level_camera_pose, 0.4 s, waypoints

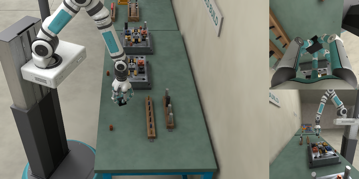R -59 1192 1339, 0 100 -1, -40 0 92, 23, tips 0 -17 146, 27 -9 145, 10 18 145, -9 19 144, -28 -9 145. Base. Camera 2164, 1 64 77, 100 -1 0
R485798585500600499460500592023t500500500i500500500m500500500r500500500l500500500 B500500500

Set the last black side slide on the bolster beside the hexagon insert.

R491798610500600500418500557008t500528479i462512472m496465478r499464479l538515471
